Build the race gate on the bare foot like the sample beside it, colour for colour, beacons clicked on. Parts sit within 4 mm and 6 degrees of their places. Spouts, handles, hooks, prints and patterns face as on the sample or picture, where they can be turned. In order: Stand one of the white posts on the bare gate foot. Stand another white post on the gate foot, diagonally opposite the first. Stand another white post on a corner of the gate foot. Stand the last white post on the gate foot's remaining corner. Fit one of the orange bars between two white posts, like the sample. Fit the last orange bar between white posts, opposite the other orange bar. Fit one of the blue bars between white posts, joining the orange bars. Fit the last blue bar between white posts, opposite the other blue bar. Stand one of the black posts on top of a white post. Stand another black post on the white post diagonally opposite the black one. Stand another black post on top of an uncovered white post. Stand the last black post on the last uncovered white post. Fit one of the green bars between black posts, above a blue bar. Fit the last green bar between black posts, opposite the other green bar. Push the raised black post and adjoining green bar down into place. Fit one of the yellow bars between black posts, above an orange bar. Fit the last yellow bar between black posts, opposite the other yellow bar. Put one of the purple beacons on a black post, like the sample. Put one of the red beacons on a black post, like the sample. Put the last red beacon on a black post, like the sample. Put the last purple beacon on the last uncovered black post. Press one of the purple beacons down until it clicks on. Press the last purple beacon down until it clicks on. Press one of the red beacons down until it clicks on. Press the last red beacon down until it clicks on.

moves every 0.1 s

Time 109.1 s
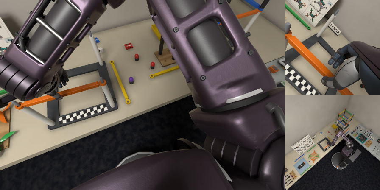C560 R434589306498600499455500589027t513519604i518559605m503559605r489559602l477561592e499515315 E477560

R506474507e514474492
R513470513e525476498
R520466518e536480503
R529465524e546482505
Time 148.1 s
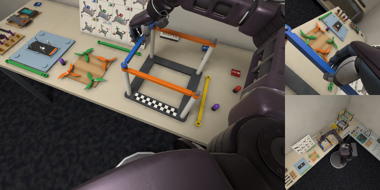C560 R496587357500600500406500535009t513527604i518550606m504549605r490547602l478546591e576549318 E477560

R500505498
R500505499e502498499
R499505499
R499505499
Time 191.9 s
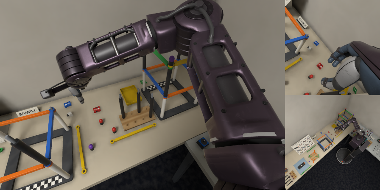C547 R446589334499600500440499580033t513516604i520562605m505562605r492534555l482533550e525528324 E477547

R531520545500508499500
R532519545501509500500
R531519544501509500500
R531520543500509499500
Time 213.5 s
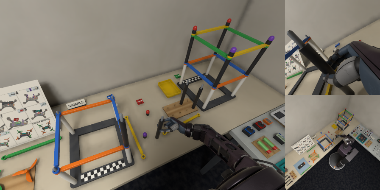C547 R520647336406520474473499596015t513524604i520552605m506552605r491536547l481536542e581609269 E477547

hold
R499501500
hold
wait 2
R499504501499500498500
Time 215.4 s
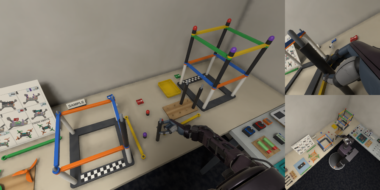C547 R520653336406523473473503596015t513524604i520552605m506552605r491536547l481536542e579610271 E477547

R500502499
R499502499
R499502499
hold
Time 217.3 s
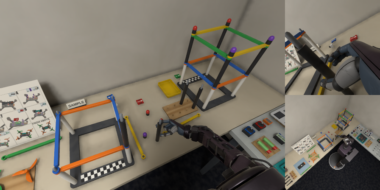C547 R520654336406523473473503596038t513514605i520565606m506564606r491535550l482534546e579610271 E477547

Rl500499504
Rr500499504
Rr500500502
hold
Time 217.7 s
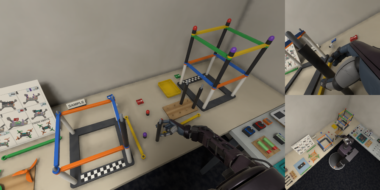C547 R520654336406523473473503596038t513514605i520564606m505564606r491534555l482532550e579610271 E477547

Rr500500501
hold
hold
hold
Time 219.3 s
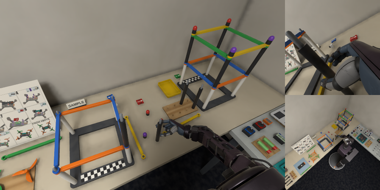C547 R520654336406523473473503596038t513514605i520564606m505564606r491534555l482532550e579610271 E477547

R516494505
R522492507
R521491507501500500500
R515488510504502499500
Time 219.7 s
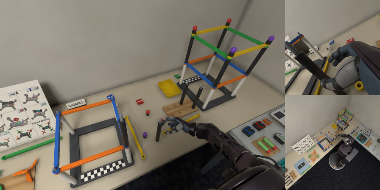C547 R528651338407523473473503596038t513514605i520564606m505564606r491534555l482532550e582607272 E477547

R507483515507504499500
R500477520511506498500
R496472525514508498500
R493468527516510497500
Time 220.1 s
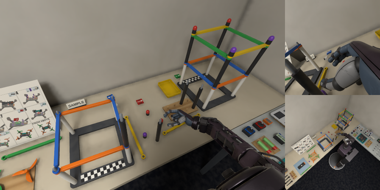C547 R529643346405528483480490597038t513514605i520564606m505564606r491534555l482532550e583605272 E477547

R493467527516511497500
R494465527516511496500
R495465526515512496500
R495464526514513495500e499500501
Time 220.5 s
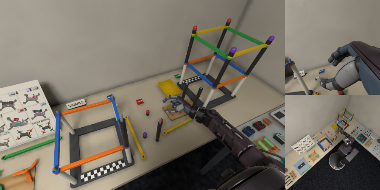C547 R527630358406535504493470595037t513514605i520564606m505564606r491534555l482532550e584605273 E477547

R495463525513513494500e500498503
R495463524512513492500
R495464523511513491500
R494467520509513490500
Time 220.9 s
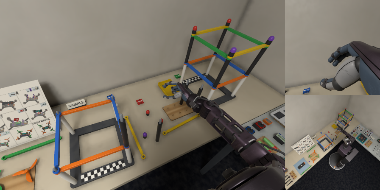C547 R526616368413542526505455589037t513514605i520564606m505564606r491534555l482532550e586602275 E477547

R492469517506512488500
R491474512504511486500
R491480506502509485500
R491487500499507483500
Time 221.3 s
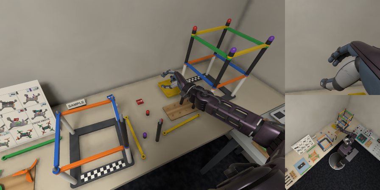C547 R523606374427554541509448585037t513514605i520564606m505564606r491534555l482532550e593584285 E477547

R492493495496505482500
R493500490494502481500
R491505485494499481500
R490508482493496482500
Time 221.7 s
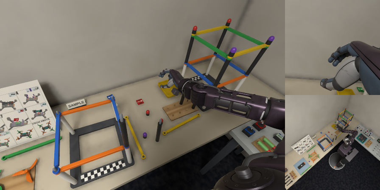C547 R521605372442570541502451587037t513514605i520564606m505564606r491534555l482532550e596569292 E477547

R490510479493495483500
R491510477493493483500
R492511475493492483500
R493512474493491484500
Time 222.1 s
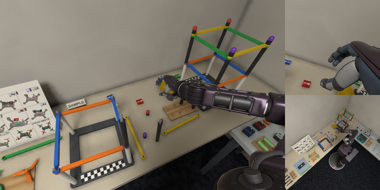C547 R518610362460587528483462591037t513514605i520564606m505564606r491534555l482532550e595566293 E477547

R493512473493490484500
R495511473493489485500
R496511472493488485500
R497512472494488486500
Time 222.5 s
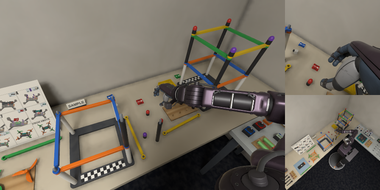C547 R517616351476596515464477590037t513514605i520564606m505564606r491534555l482532550e595564294 E477547

R498511471494487486500
R499511471494487486500
R500509472494487487500
R500508476495489489500
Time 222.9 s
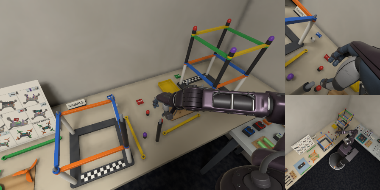C547 R517620340492600504446492584037t513514605i520564606m505564606r491534555l482532550e595564294 E477547

R501506480496491491500
R501504488498495494500
hold
hold
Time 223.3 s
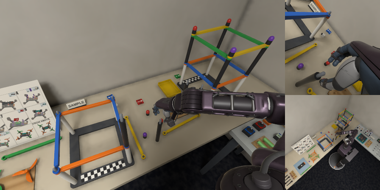C547 R518622334501600500438500579037t513514605i520564606m505564606r491534555l482532550e595564295 E477547

hold
R499507500499500501500
R499515500499499501500
R500523500500499501500
R500525500
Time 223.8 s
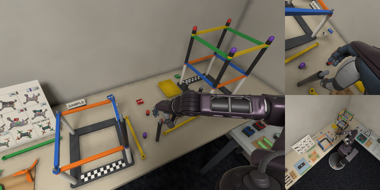C547 R518626334500600499438500578037t513514605i520564606m505564606r491534555l482532550e594566295 E477547

R499525499
R499523499
R499521499
R499518500
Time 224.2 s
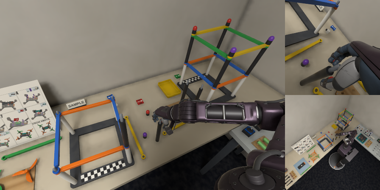C547 R518636334500600500438500578037t513514605i520564606m505564606r491534555l482532550e593570295 E477547

R499516500
R499513499
R499508499
hold
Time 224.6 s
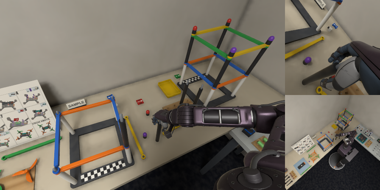C547 R518642334500600500438500578037t513514605i520564606m505564606r491534555l482532550e592573295 E477547

hold
hold
Rt500506500i500494500m500494500
hold
Rt500506500i500494500m500494500
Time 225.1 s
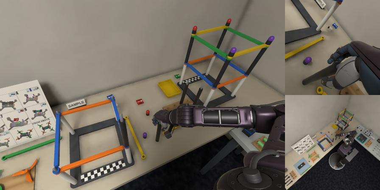C547 R518642334499600500438500578028t513519605i520559606m505559606r491534555l482532550e592573295 E477547

Rt500505500i500493500m500494500
Rt500505500i500493500m500494500
Rt500505500i500493500m500494500
Rt500505500i500493500m500494500
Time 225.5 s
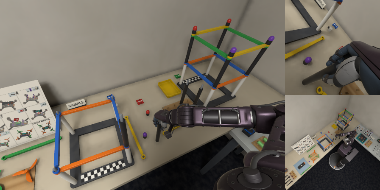C547 R518642334499600500438500578016t513524605i520552606m505553606r491534556l482532550e592573295 E477547

Rt500506500i500493500m500494500
Rt500503499i500497499m500498499
R500500500t500509497i499496498m500497498r500500499l501500499
Rt501515495i499495497m500495496r500500497l501500498
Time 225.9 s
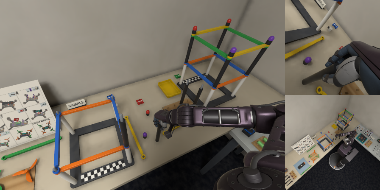C547 R518642335499600500438500578014t513524605i520550606m505552606r491534555l482532550e592573295 E477547

Rt502518494i499493497m500492496
R499495499i499492497l501500498
R499488499m499492497r500500498l501500498
R498479499r500500498
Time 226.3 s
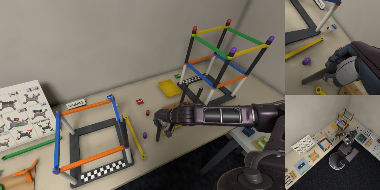C547 R518639334499600500438500578012t513526604i521550605m505552605r492534552l483533547e592572295 E477547

R498472500r500500498l500500498
R496464500
R494456500i498492497r500500498l500500498
R489450500
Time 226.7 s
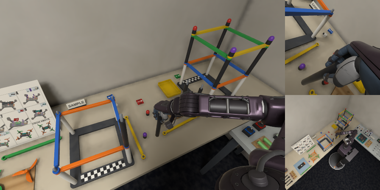C547 R517627335499600500438500578012t513526604i521550605m505552605r492533550l482533545e594567295 E477547

R483448501e494487511
R475448502r500501498l500501499
R468452504500499500500
R462457504
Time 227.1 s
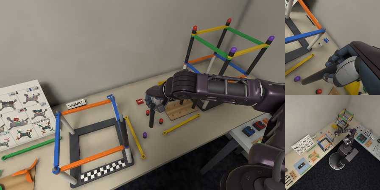C547 R507604336499600500437500578012t513526604i521550605m505552605r492534548l482533544e589563302 E477547

R456462505500499500500e462499535
R452467505500499500500e458489536
R449470505500498500500e453477535
R448474505500498500500e454471530
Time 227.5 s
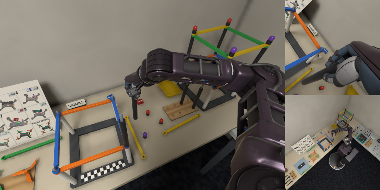C547 R488591338500600500436500577012t513526604i521550605m505552605r492534548l482534544e573560316 E477547

R447476505500498500500e452466526
R446478504500497500500
R446480503500496500500e451462514
R445483503501495500500e452456508
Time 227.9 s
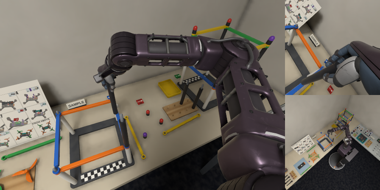C547 R470585340500600499433501574012t513526604i521550605m505552605r492534548l482534544e553548325 E477547

R444484503501495500500e450460504
R443488501501493500500e449482503
R442491501500492501500e448493501
R442494501500492501500
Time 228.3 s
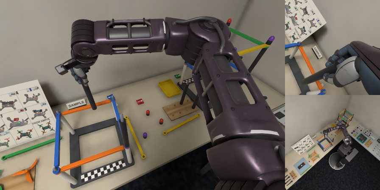C547 R448579342501600500427501568012t513526604i521550605m505552605r492534548l482534544e533537326 E477547

R442496501501493501500
R441496501501494500500
R441497501
R442498502500497501500
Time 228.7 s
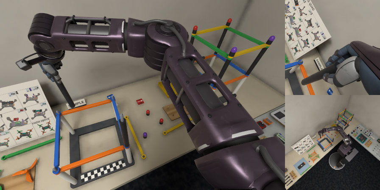C547 R422577343501600500422501562012t513526604i521550605m505552605r492534548l482534544e510537323 E477547

R444499502
R451499502501498501500
R463500501
R477501501
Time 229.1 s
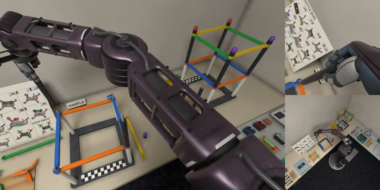C547 R405577345501600500420501560012t513526604i521550605m505552605r492534548l482534544e490540313 E477547

hold
R498500500
hold
hold
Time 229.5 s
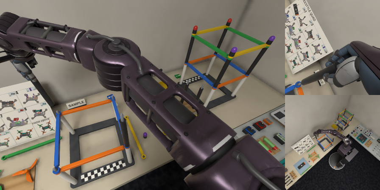C547 R403577345500600500420500560012t513526604i521550605m505552605r492534548l482534544e486541310 E477547

hold
hold
R501500498
R502500498
hold
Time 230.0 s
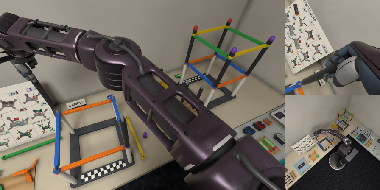C547 R404577345500600500420500560012t513526604i521550605m505552605r492534548l482534544e487541311 E477547

Ri498491497r500501499l500501499
hold
hold
Rl501499501
hold
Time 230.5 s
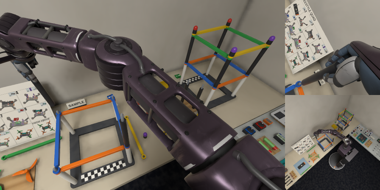C547 R404577345500600500420500560012t513526604i520550605m505552605r492535547l482534544e487541311 E477547

hold
Rl501499501
hold
Rl501499501
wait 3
R500505498
R500512498
R501517498500500501500e504507505
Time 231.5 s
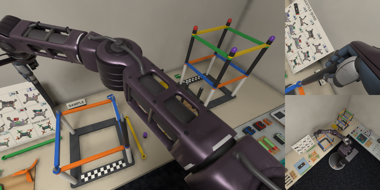C547 R404579344500600500420500560012t513526604i520550605m505552605r492535547l483532545e487542312 E477547

R501518498501500501500e505506505
R500516498
R500513498
R500508498
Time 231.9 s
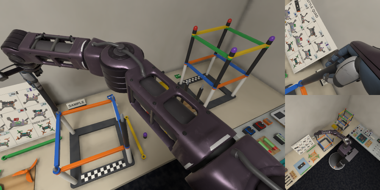C547 R404586344499600501420499560012t513526604i520550605m505552605r492535547l483532545e488545313 E477547

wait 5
R500499499
hold
R500499499
hold
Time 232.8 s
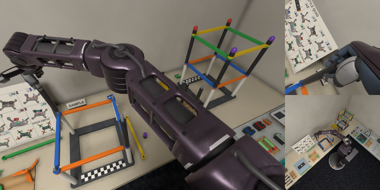C547 R404587344500600501420499560012t513526604i520550605m505552605r492535547l483532545e488545313 E477547

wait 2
R500500499
hold
R500501499
R500501499
R500501499
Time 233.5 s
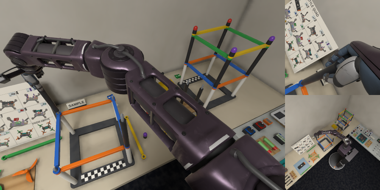C547 R404588344500600501420499560012t513526604i520550605m505552605r492535547l483532545e488545313 E477547

R500501499
R500501499
R500501499
R500501499
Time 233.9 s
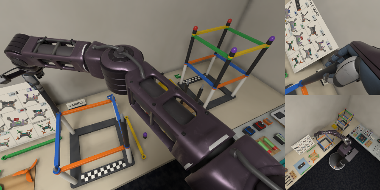C547 R404588344500600501420499560012t513526604i520550605m505552605r492535547l483532545e488546313 E477547

R500501498
hold
hold
hold
R500501499
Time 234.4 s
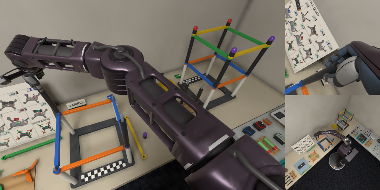C547 R404589344500600501420499560012t513526604i520550605m505552605r492535547l483532545e488546313 E477547

R500503499
R500504499
R501505499
R501506499
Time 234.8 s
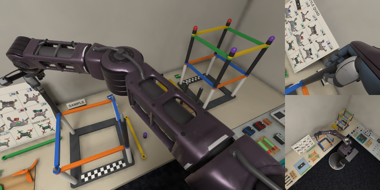C547 R404590345499600501420499560012t513526604i520550605m505551605r492535547l483532545e488547313 E477547

R500507499
R500508499500500500500
R500509499
R500509499
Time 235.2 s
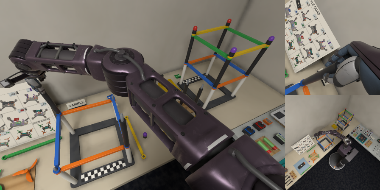C547 R404591345499600501420498560012t513526604i520550605m505551605r492535547l483532545e488548314 E477547

R500509499
R499508499
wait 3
R500503499t501508498i499495499m500496499l500500501
Rt500499500i500499500m500499500l500500501
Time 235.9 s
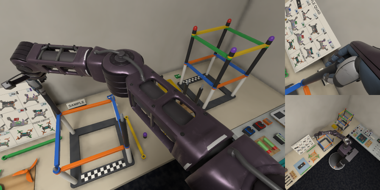C547 R404593345499600502420498560013t513525604i521550606m505552605r492535547l483532545e488549314 E477547

R500502499t500498500i500502500m500502500l501500500
Rt500496500i500504500m500504500l500500499
R500500499t500491500i500513500m500511500r500500501l500500501
R500497499t500491500i499513500m500510500l500500503
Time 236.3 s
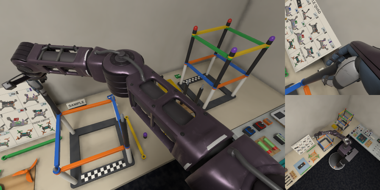C547 R404593344499600501420499560026t513519605i521557606m505558605r492535548l482532545e489549313 E477547

R500489498t500495500i499508500m500507500r500499505
R500481498r500499504
R500473499l500501503
R502466500r500500502
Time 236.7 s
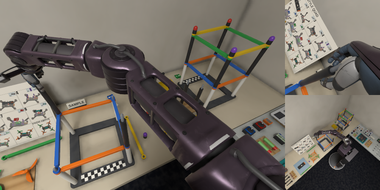C547 R404587344499600501420499560034t513516604i520563606m505563605r492534552l482532548e488546313 E477547

R507458501500501500500
R515455503500503500500r500500502l500500501e512471503
R528461508500507500500
R540473512500510500500r500500502
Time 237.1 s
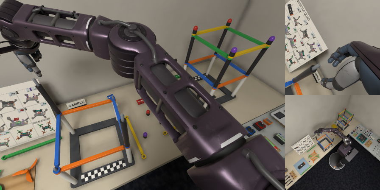C547 R411570347499600501424498565034t513516604i520562606m505563605r492534554l482533550e493535315 E477547

R550490516500512500500
R555502518500512500500
R556512518500513500500
R555517517499513500500e549503515
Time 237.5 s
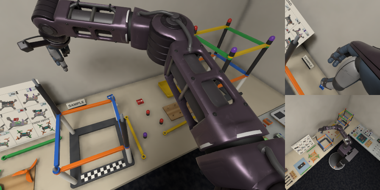C547 R432571354499600502436498577034t513516604i520562606m505563605r492534555l482533550e512533322 E477547

R555520516499513499500
R554520516500513499500
R554520517500513499500
R554520517500513500500
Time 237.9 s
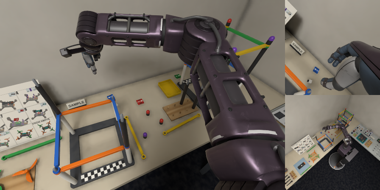C547 R454579361499600501451498587034t513516604i520562606m505563605r492534555l482533550e531537326 E477547

R554520517499513499500e542508500
R554520517500513499500e541506497
R554519516500513499500
R554519516500513500500
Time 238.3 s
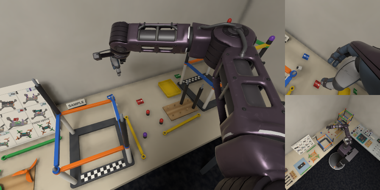C547 R476587368500600501468499595034t513516604i520562606m505563605r492534555l482533550e547540325 E477547

R554520517499513500500
R554520517500513499500
R553519517500513499500e531508490
R554520517500513499500
